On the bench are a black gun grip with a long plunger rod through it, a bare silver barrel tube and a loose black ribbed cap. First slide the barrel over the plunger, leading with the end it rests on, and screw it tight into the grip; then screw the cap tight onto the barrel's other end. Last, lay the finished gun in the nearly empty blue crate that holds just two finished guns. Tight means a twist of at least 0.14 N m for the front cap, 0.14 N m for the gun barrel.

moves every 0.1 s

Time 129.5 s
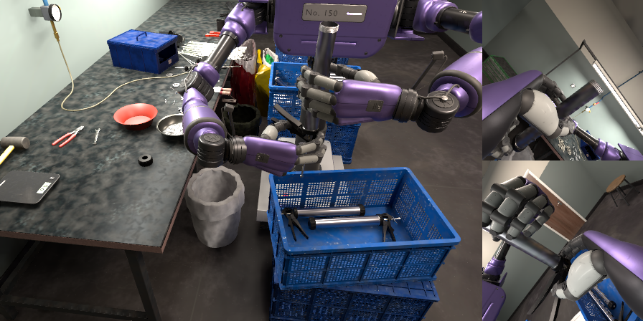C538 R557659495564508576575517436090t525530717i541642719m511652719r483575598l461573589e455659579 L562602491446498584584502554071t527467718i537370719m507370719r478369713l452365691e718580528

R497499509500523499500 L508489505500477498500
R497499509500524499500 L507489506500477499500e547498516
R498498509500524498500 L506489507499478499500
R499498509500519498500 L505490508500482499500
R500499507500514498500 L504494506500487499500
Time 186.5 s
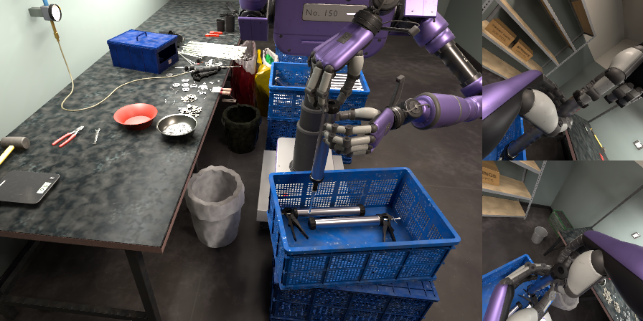C538 R581636505500600503410501456052t523543717i542622719m511622719r482575598l461573589e527506589 L582657505401503513513499599044t525453717i536382720m507383719r479383713l452385691e769671578

Rt511520496i498489497m500489496r500500501l501499501 Lt502486497i500509498m500504499r500503499
Rt511527494i498486496m500486495 Lt499500500i500501500m500501500r500500501
Rt511527494r500501500l501500500 Lt500502500i500499500m500499500r500498500l500498500
Rt509529493i497485497m499487496 Lt500503500i500498500m500498500r500498500l500497500
Rt504530493 Lt500503500i500496500m500496500r500497499l500495500
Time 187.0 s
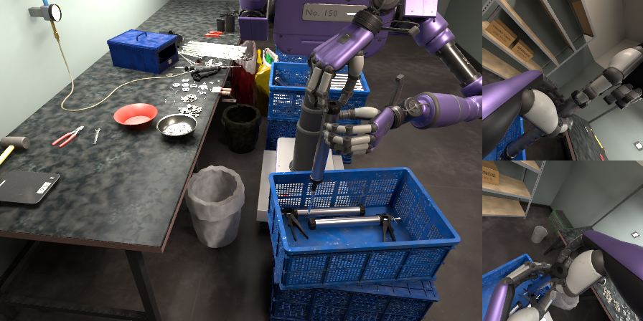C538 R581636505501600503410502457051t531543717i541622719m511618718r482575598l461573589e527506588 L582656505401503512512499599048t525455717i536380720m507381720r479381714l452383691e768671578

Lt501508500i500491499m500492499r500494499l500488500
Rt501529493m500490497 Lt501512501i500485499m501489499r501492499l500482500
Li500490499m500490499r500490499
Li500496500r500490500
Rt500528493i499483496 Lm500498500r499495500
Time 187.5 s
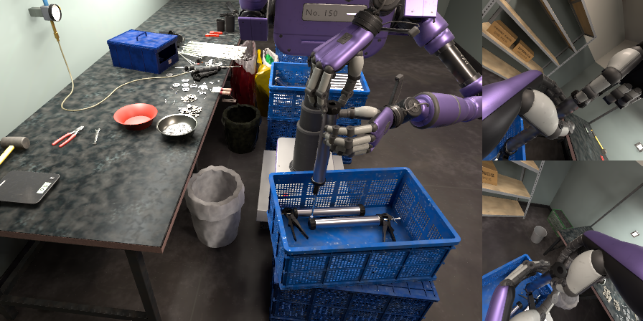C538 R581636505500600503410502457051t531544718i541623719m510619719r482575598l461573589e527506588 L582656505401503512512499599074t526467718i536366719m507368719r479368713l452364691e768672578

Li500502500
hold
Rt500528493
hold
hold
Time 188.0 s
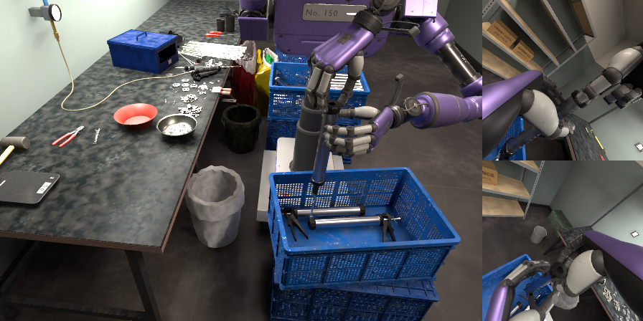C538 R581636505500600503410501457051t529544718i542622719m510619719r482575598l461573589e527506588 L582657505401503512512499599075t526468718i536368719m507367719r478367713l452364691e768672578

hold
Rt500528493m500488496
R500496502
hold
R500496501
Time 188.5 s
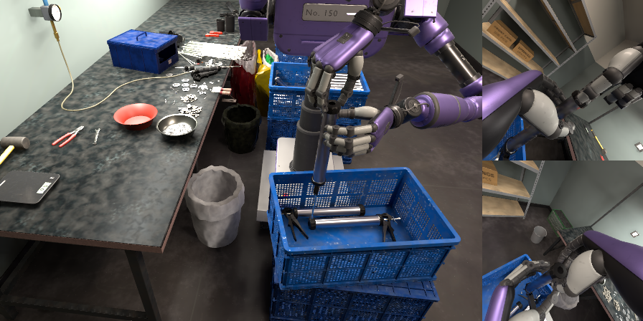C538 R580636505500600502410501457051t528544718i542622719m510619719r482575598l461573589e527506588 L582657505401503512512499599075t526468718i536368719m507367719r478367713l452364691e768672578

hold
Rt499528493
hold
hold
hold
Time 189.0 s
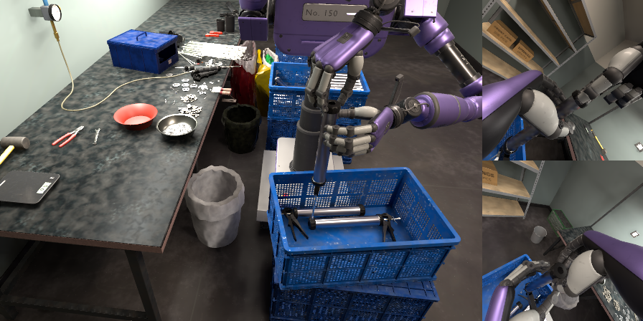C538 R580636505500600503410501457051t527543718i542622719m510619720r482575598l461573589e527506588 L582657505401503512512499599075t526468718i536368719m507367719r478367713l452364691e768672578

R500492502e495511487 L500502501
R500486502500498500500e489512485 L500507501
R500479501500497500500e482512484 L500513502500499501500
R499473500501496499500e477514483 L500517502
R500467500501495499500e472517481 L501520501501498501500
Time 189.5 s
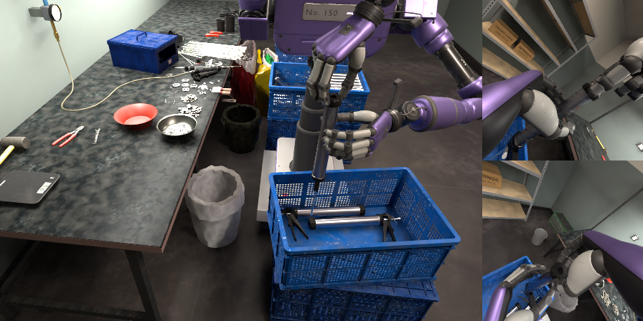C538 R580628505500600502411501453051t526543718i542622719m510619720r482575598l461573589e520507587 L582662505401502511511499599074t526468718i536368719m507367719r478367713l452364691e767676582

R499466500501495499500e471520479 L501522501501498501500
R499468500501496499500e480514485 L500521502
R500471501501496499500e489507493 L500519502501499501500
R501476501501497499500e495504496 L501515501501498501500
R500482501500498499500 L500511502
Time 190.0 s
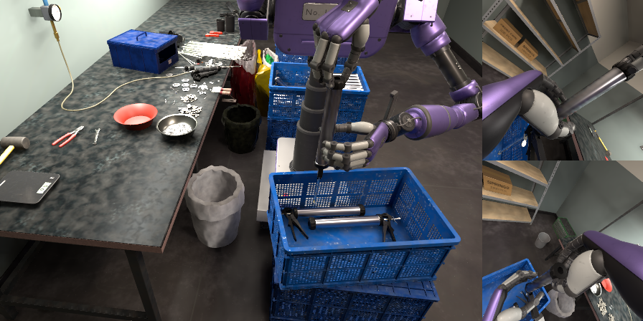C538 R580612504500600503416502446051t526543718i542622719m510619720r482575598l461573589e510508586 L583673505400501509509498600074t526468718i536368719m507367719r478367713l452364691e764684589

R500489501 L499505501
hold
hold
hold
hold
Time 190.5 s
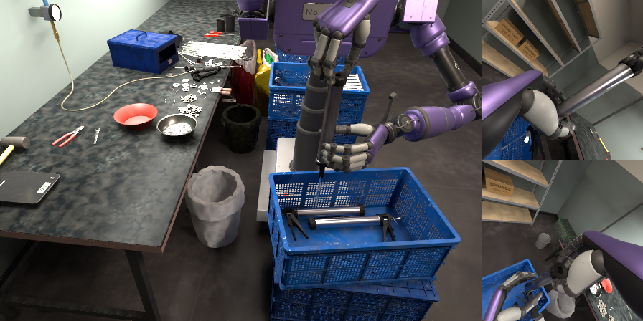C538 R580610504501600502416502445051t526543718i542621719m510619720r482575598l461573589e509507587 L582674505400501508508498600074t526468718i536368719m507367719r478367713l452364691e764686591

hold
R500497502
R500497502501500500500
R500498502
R500499502
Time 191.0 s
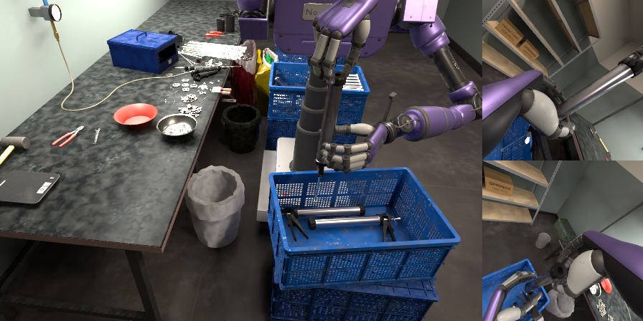C538 R580610504501600503416502446051t526543718i542621719m510619720r482575598l461573589e509507587 L582674505400501508508498600074t526468718i536368719m507367719r478367713l452364691e764686591

hold
hold
hold
hold
Lt500495500i501504500m500504500r500504500l500504500
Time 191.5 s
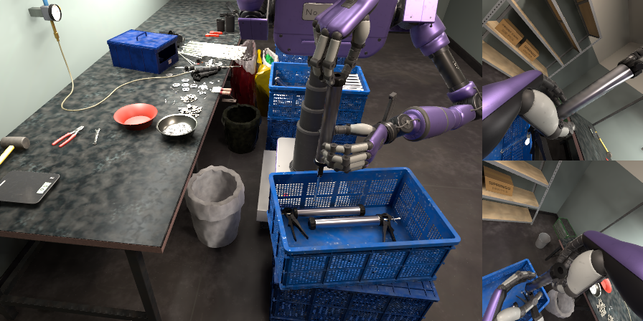C538 R580611504500600503416502446051t526543718i542621719m510619720r482575598l461573589e509507587 L582674505400501508508498600074t526468718i536368719m507367719r478367713l452364691e764686591

Lt500494500i501505500m500505500r500505500l500505500
Li500505500r500505500l500505500
Lt500495500i500505500m500505500r500505500l500505500
Lt500496500i500505500m500505500r500505500l500505500
Lt500496500i500505500r500505500l500505500
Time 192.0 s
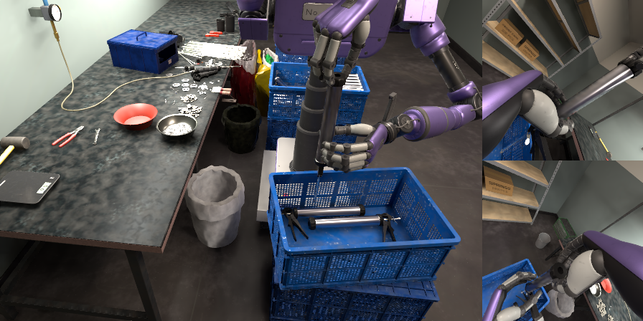C538 R580611504500600503416502446051t526543718i542621719m510619720r482575598l461573589e509507587 L582674505400501508508498600059t526460718i537376719m507375719r478375713l452372691e764686591

Lt500495500i500505500m500505500r500505500l500505500
Lt500495500i500505500m500504500r500505500l500505500
Lt500495500i500505500m500505500r500505500l500505500
Lt500495500i500505500m500505500r500505500l500505500
Lt500500499i500499500r500505500l500505500
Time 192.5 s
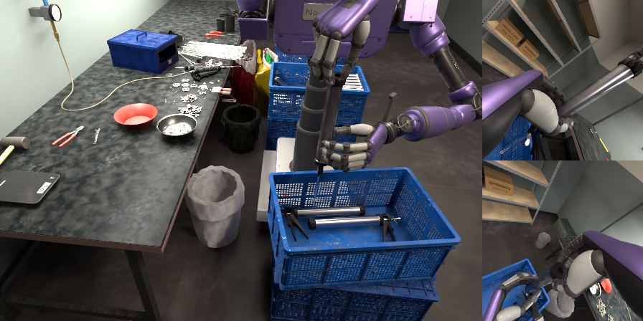C538 R580611504500600503416502446051t526543718i542622719m510619720r482575598l461573589e509507587 L582674505400501508508498600048t526456718i537382720m507382719r478382713l452380691e764686591

Lt500497499i500501500m500499500r500501500l500504500
Lt501486497i500506498m500501499r500502499
Lt502474494i499512497m500504498r500503499
Lt502469492i499515496m500508498
Li499515496
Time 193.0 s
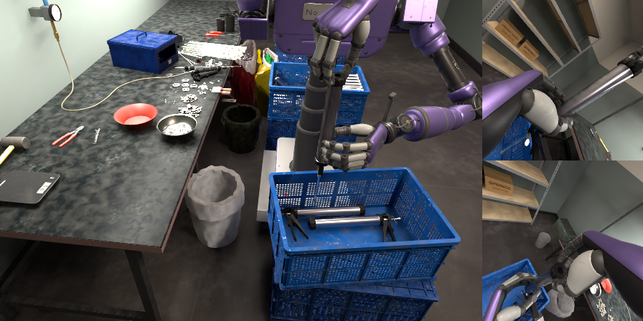C538 R580611504501600503416502446051t526543718i542622719m510619720r482575598l461573589e509507586 L582674505400501508508498600045t526453717i537383719m507382719r478382713l452383691e763686591

Lm500507498r501505499
hold
hold
R501499502t501514497i499492499m500493498
Rt501500500i500499500m500499500l500500501
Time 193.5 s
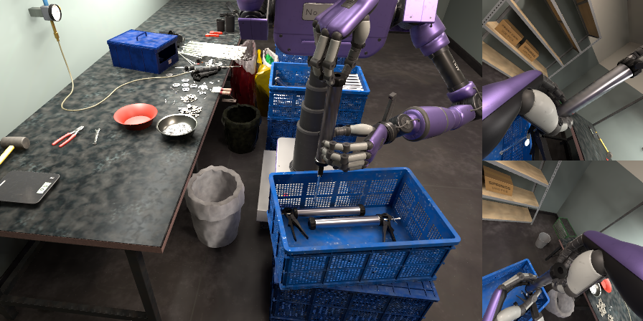C538 R580611504501600503416502446051t526543718i542622719m510620720r482575598l461573589e509507586 L582674505400501508508498600044t526453717i537383719m507383719r478382713l452383691e763686591

Rt500499500i500502500m500502500l500500501
Rt500498500i500503500m500503500l501500500
Rt499498500i500504500m500504500l501500500
Rt499492500i500508500m500509500r500499503l501499502
R500499502t500491500i500508500m500510500r500500506l502495505
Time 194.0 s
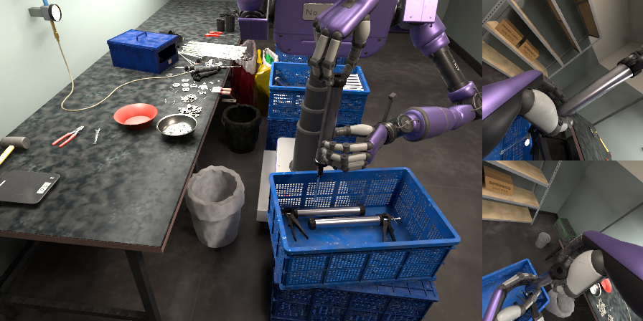C538 R580611504501600503416502446062t526538718i542627719m510625720r482575599l461573590e509507586 L582675505400501508508498600044t526453717i536383719m507383719r478382713l452383691e763686591

Rt500493500i500505500r500498508l501498505
Rm501503499r500494508l501498509
Rr500495507l501499507
Rr500498508l501500505
Rl501500503
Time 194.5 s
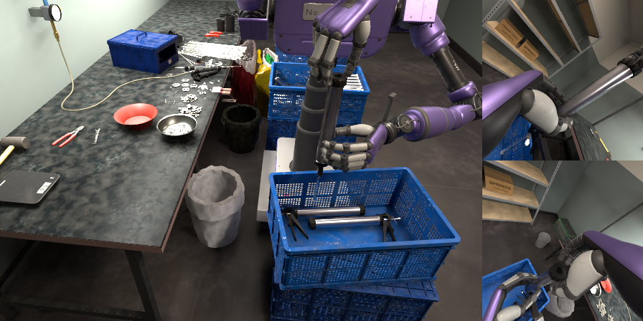C538 R580611504501600503416502446075t526531718i542632719m511632719r483570611l462569601e509507586 L582675505400501508508498600044t526453717i536383719m507383719r478382713l452383691e763686591

Rr500500503l501500503
Rr500500502
Rl501499502
R500496502
R500491502
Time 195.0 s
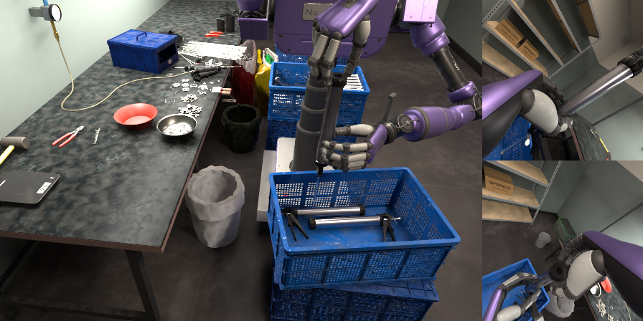C538 R580610504501600503416502446075t526531718i542632719m511632719r483570616l463568604e509507587 L582675505400501508508498600044t526453717i536383719m507383719r478382713l452383691e763686591

R500484502
R499477502
R494475502e498501500
R486478502
R478484504499500500500 L502499501500499497500
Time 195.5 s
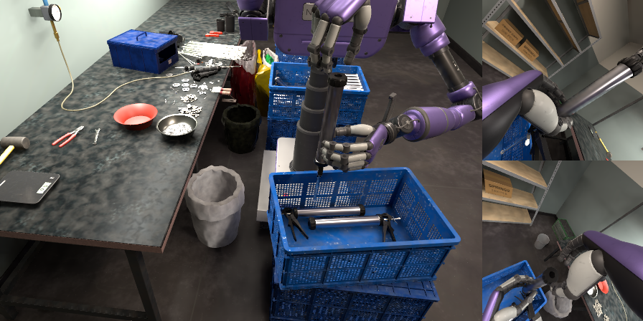C538 R577599504500600503416502446075t526531718i542632719m511632719r483570616l463568604e506504591 L583675505400501508508498600044t526453717i536383719m507383719r478382713l452383691e763686591

R472489504 L505501498500499494500
R469491505500500500500 L508502497500499491500
R469491505e478504500 L510503495499499488500t504471492r500506498
R471491505e482504500 L511505494499499486500
R475492505e485506498 L511505495499500486500
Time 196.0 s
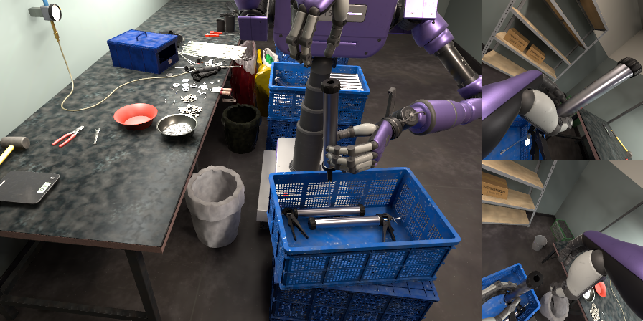C538 R561595506501600502416502445075t526531718i542632719m511632719r483570616l463568604e491502597 L587678501402518504503498600044t526453717i536383719m507383719r478382713l452383691e771673582

R481494504e491507494 L511505494498500486500
R489496502e498507491 L512505494498500485500
L512505494499500485500
R500499502 L511506494499499485500
L510506494499499486500e498465474
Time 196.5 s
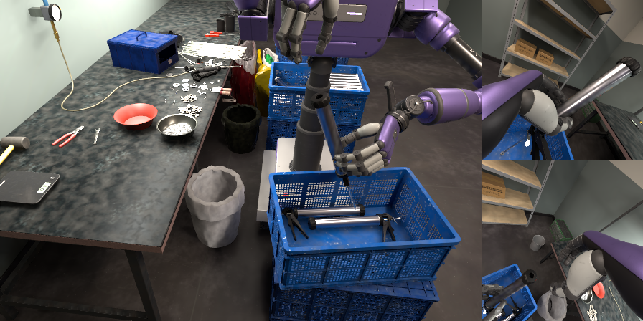C538 R555593507501600503416502445075t526531718i542632719m511633719r483570616l463568604e487502599 L594684497410543499499500600044t526453717i536383719m507383719r478383713l452383691e775655571

L510505495499500486500e496466475
L510505494499500485500
L510505494499500485500
L509506494499499485500
L509508494499499485500
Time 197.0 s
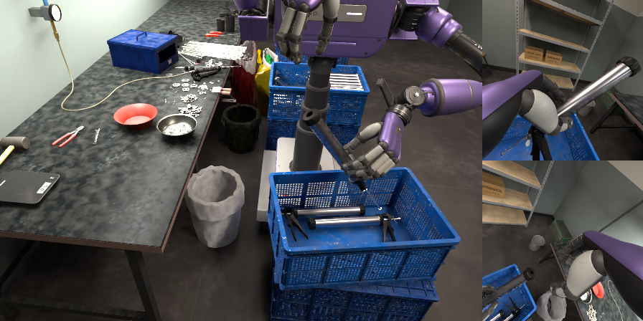C538 R555593507500600503416502445075t526531718i542632719m511633719r483570616l463568604e487502599 L600690493424565494496504600044t526453717i536383719m507383719r478383713l452383691e773642562

L509511495500499486500
L509513494500499486500e484485480
L508517495499499485500e482488480
L508518494499499485500e481492481
L508518494499499486500e479494482
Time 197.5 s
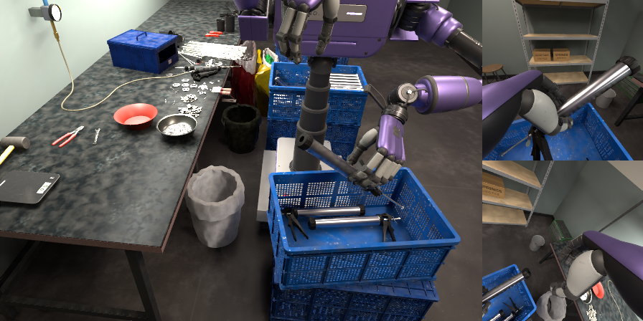C538 R555593507500600503416502445075t526531718i542632719m511633719r483570616l463568604e487502599 L607700489443582491494507600044t527453717i536383719m507383719r478383713l452383691e767636554

L509519494499499486500e478494482
L508518493499498486500
L508519494500498485500
L507519494499499485500
L508519493499498485500t501472492
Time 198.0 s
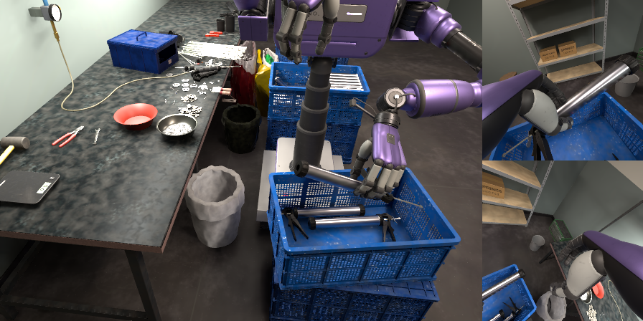C538 R555593507500600503416502445075t526531718i542632719m511633719r483570616l463568604e487502599 L613713484466593487493511599044t527453717i536383719m507383719r478383713l452383691e756635547

L508519494499498486500e471498483
L507519494499498486500e471499484
L508519494499498485500
L508519494499498486500
L506516495499499488500
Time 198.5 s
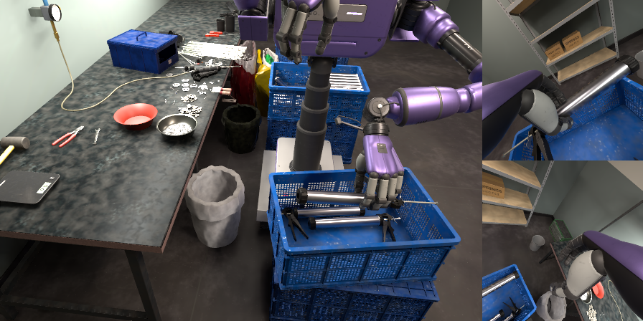C538 R555593507500600503416502445075t526531718i542632719m511633719r483570616l463568604e487502599 L620725480492598484492516598044t527453717i536383719m507383719r478383713l452383691e743636540

L504511497500499491500
L503505499500499494500
L501500500
L500498501
hold
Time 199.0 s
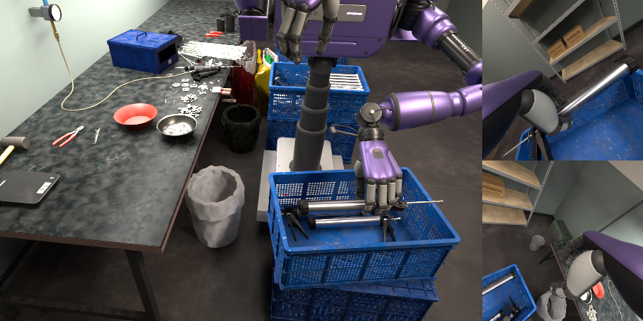C538 R555593507500600503416502445075t526531718i542632719m511633719r483570616l463568604e487502599 L622730478500599483492517598044t527453717i536383719m507383719r478383713l452383691e738637538

hold
L500497501500500499500
hold
Lt500472492
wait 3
L500496501e495497497
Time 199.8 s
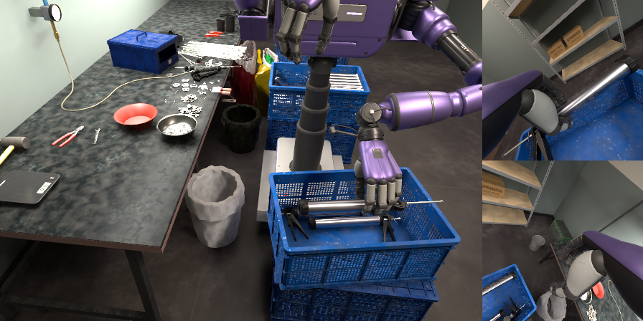C538 R555593507500600503416502445075t526531718i542632719m511633719r483570616l463568604e487502599 L622730478501599483492517598044t527453717i536383719m507383719r478383713l452383691e738637538

hold
hold
Lt499472492m501507497
hold
hold
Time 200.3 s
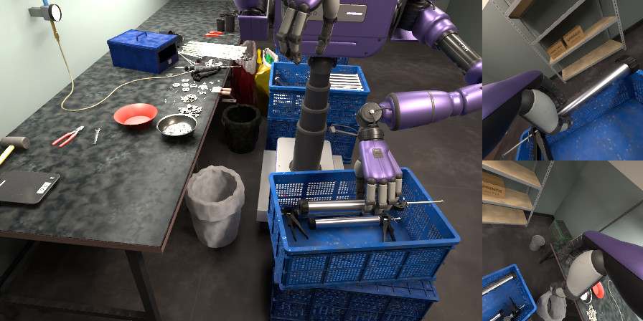C538 R555593507500600503416502445075t526531718i542632719m511633719r483570616l463568604e487502599 L622729478501599483492517598044t527453717i536383719m507383719r478383713l452383691e738636538

L499501502
L497507502
L495515502500501498500
L493521502500501497500e482511497
L493526502e481513497
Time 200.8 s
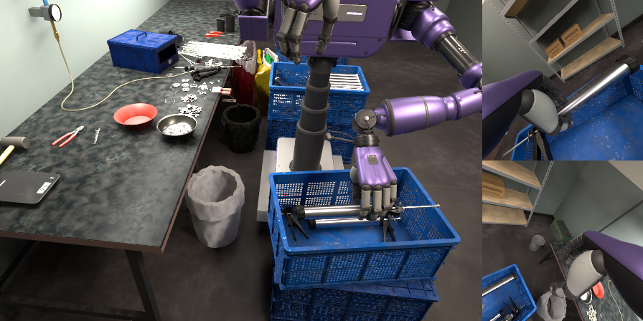C538 R555593507500600503416502445075t526531718i542632719m511633719r483570616l463568604e487502599 L619738478503599483493517598044t527453717i536383719m507383719r478383713l452383691e734640538

L494529501500500499500e483517500
L497533502500500499500e486520503
L499535501e488520505
L500538502e489521506
L501538502e489522506
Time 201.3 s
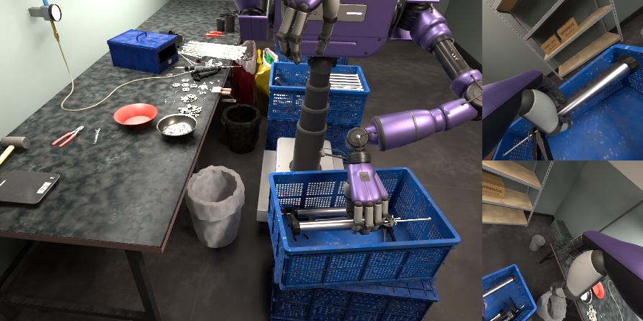C538 R555593507500600502416502445075t526531718i542632719m511633719r483570616l463568604e487502599 L618759479504599484494516599044t527453717i536383719m507383719r478383713l452383691e728649539

L501539502t498472493e489522507
L501538501e488522507
L501537502e487522507
L501538503e486522508
L501537501e485521508
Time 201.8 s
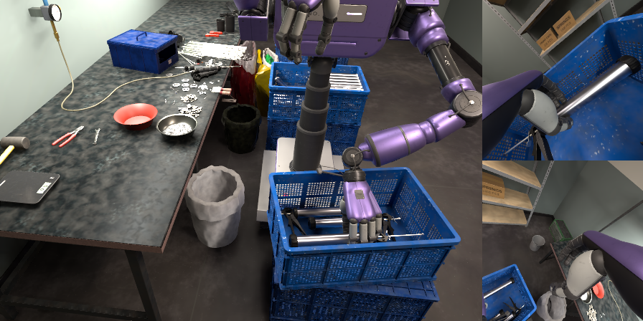C538 R555593507500600502416502445075t526531718i542632719m511633719r483570616l463568604e487502599 L618782479504599484494516599044t526454718i536384719m507383719r478383713l452383691e723660543

L501536501e484521508
L501532502e485519508
L501527502e486517508
L501520501e487514506
L501516501e488511505
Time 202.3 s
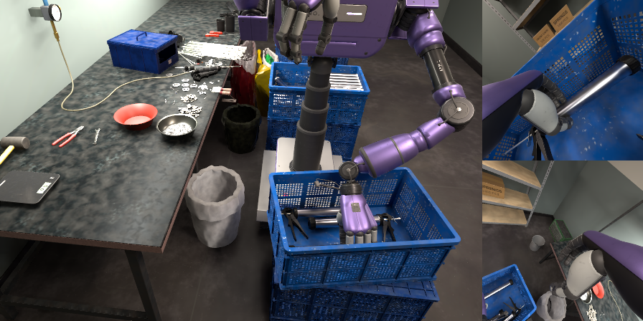C538 R555593507500600503416502445075t526531718i542632719m511633719r483570616l463568604e487502599 L618800479504599484494516598044t526454718i536384719m507383719r478383713l452383691e717669548

L500510501
L500505501
L500501502
hold
hold
hold
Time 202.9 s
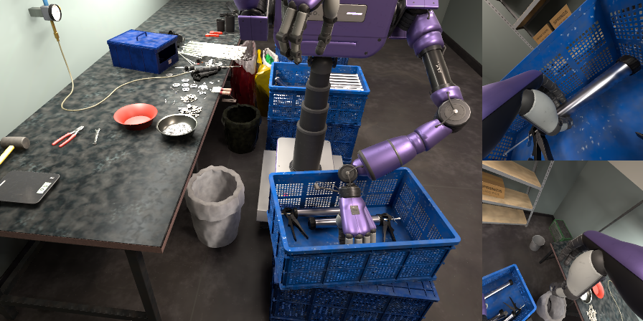C538 R555593507500600503416502445075t526531718i542632719m511633719r483570616l463568604e487502599 L618803479503599483494517598044t526454718i536384719m507383719r478383713l452383691e716672549

hold
L501497500
hold
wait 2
L500498501
L500500501
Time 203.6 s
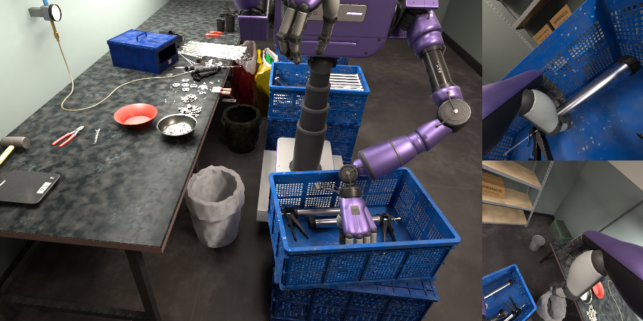C538 R555593507500600503416502445075t526531718i542632719m511633719r483570616l463568604e487502599 L618803478503599483493517598044t526454718i536384719m507383719r478383713l452383691e716672549

L499502501
L499502501
L500502501
L500502501
L500502501
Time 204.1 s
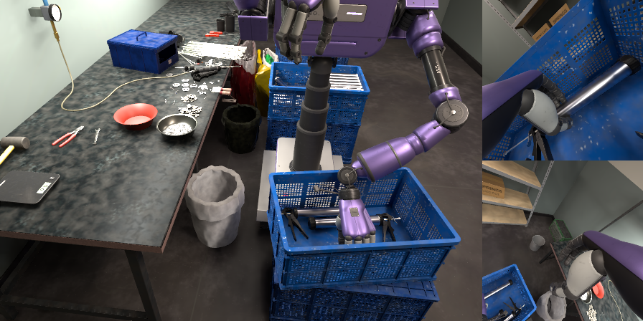C538 R555593507500600503416502445075t526531718i542632719m511633719r483570616l463568604e487502599 L618806478503599483494517598044t526454718i536384719m507383719r478383713l452383691e715673550

L500502501
L500502501
L500502502
L500502501
L500502501e489501498
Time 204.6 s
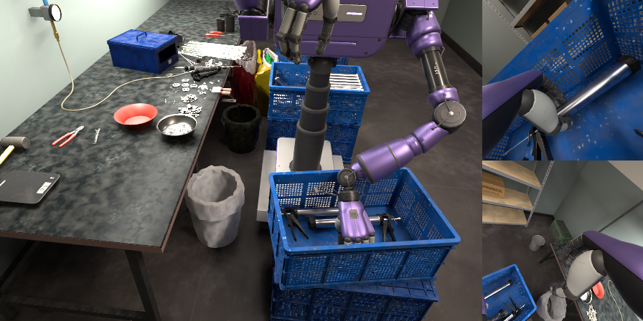C538 R555593507500600503416502445075t526531718i542632719m511633719r483570616l463568604e487502599 L618809478503599483494517598044t526454718i536384719m507383719r478383713l452383691e714675551

L499501501e489501498
L499501501
L500502501
L500503501
L500504501
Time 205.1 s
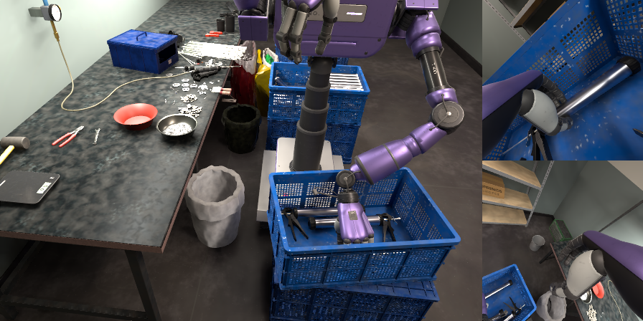C538 R555593507500600503416502445075t526531718i542632719m511633719r483570616l463568604e487502599 L618810478504598483494517598044t526454718i536384719m507383718r478383712l452383691e712675551

L500499501
hold
L501499501
hold
R500499502
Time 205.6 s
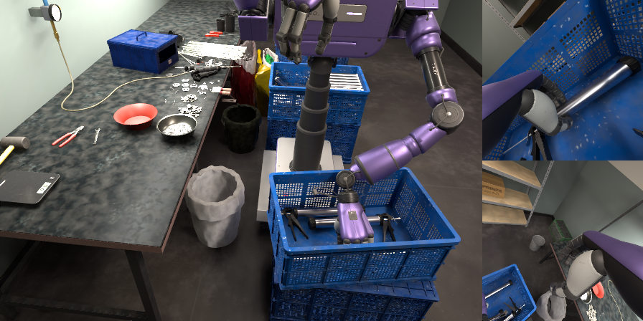C538 R555593507500600503416502445075t526531718i542632719m511633719r483570616l463568604e487502599 L618810478504599483494517598044t526454718i536384719m507383718r478383712l452383691e712675551

hold
Lt500477494i500511498m500505499r501504499
Lt500491498i500504499m500502499r500501500
Lt500501500i500499500m500499500r500499500l500499500
Lt500502500i500498500m500498500r500498500l500498500
Lt500503500i500497500m500497500r500497500l500496500
Lt499503500i500496500m500496500r500496500l500495500
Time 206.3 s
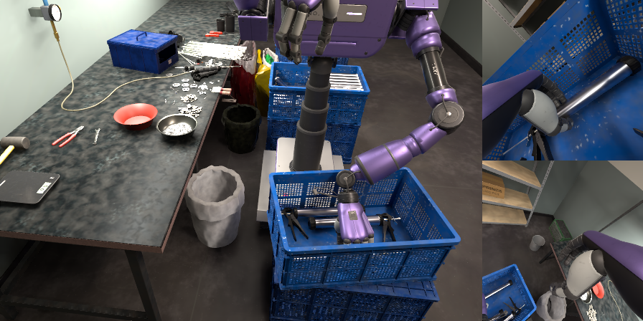C538 R555593507500600503416502445075t526531718i542632719m511633719r483570616l463568604e487502599 L618810478504599483494517598049t526456718i537381719m507381719r478381713l452381691e712675551

Lt500510500i500490500m500491500r500490500l500486500
Lt500511499i500493500
Lt500510499i500495500
Lt500506499
Lt500503500
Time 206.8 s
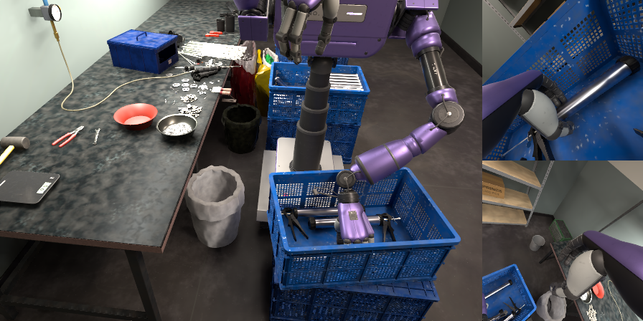C538 R555593507500600503416502445075t526531718i542632719m511633719r483570616l463568604e487502599 L618810478504599483494517598069t526467717i537372719m507372719r478371713l452368691e712675551

hold
Lt501501501
Lt501500501
Lt501499501
L500499501t501501501i500498500m500498500r500498500l500498500
L500496502
L500492502
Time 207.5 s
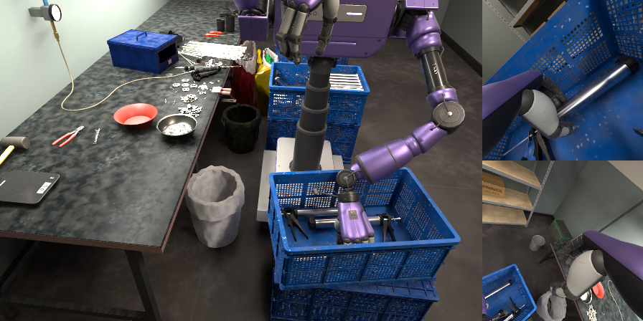C538 R555593507500600503416502445075t526531718i542632719m511633719r483570616l463568604e487502599 L618809479504599484494517598072t527468718i537371719m507370719r478369713l452366691e713675551

L499486503t500499500
L499480503
L498475504e502490493
L499471504e503487491
L499464503e505484491
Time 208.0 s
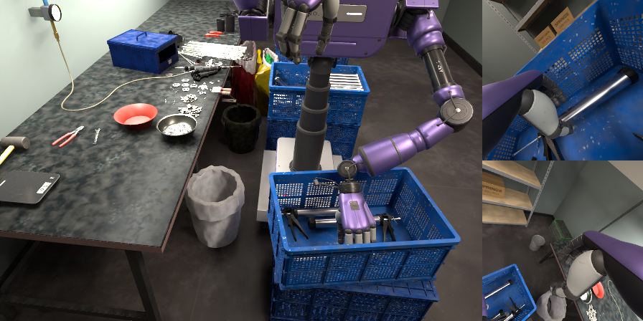C538 R555593507500600503416502445075t526531718i542632719m511633719r483570616l463568604e487502599 L617796480503598482493518598071t527467718i537370719m507370719r478369713l452366691e717670548

L500457501e507481490
L500452500e508478488
L500451501e508477488
L500450500e507477488
L500449500e506476489
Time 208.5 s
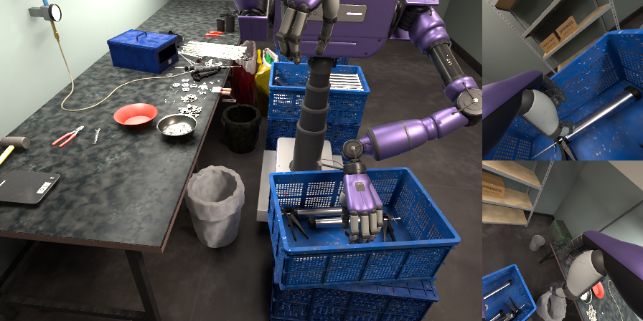C538 R555593507500600503416502445075t526531718i542632719m511633719r483570616l463568604e487502599 L617770481503598482493518598071t527467718i537370719m507370719r478369713l452366691e725658543

L499448500e505476489
L499448500e504476490
L500449501e503476490
L500449500e502475490
L500449500e502476491
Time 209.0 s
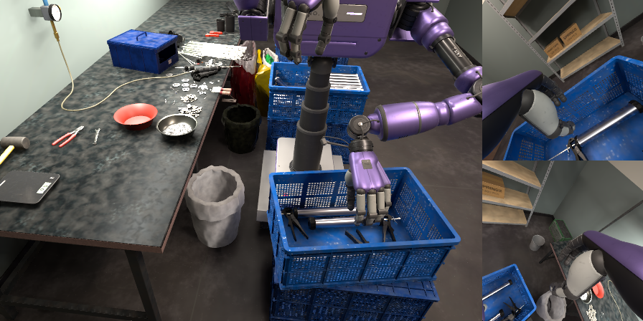C538 R555593507500600503416502445075t526531718i542632719m511633719r483570616l463568604e487502599 L617742481503598482493518598071t527467718i537370719m507370719r478369713l452366691e731645538

L499448500e501475491
L500449501e500476492
L499452501e500478493
L499463500e498483494
L500475500
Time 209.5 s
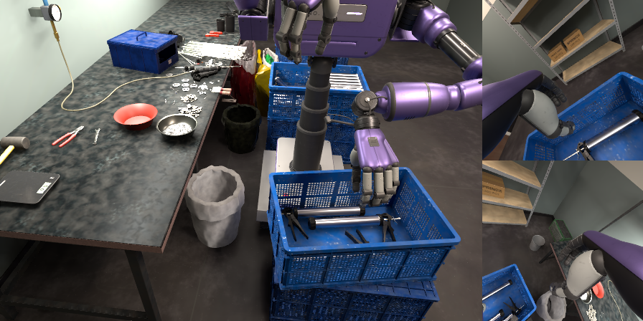C538 R555593507500600503416502445075t526531718i542632719m511633719r483570616l463568604e487502599 L617718481503598483493517598071t527467718i537370719m507370719r478369713l452366691e733632535

L500487501
hold
hold
hold
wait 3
L500500501
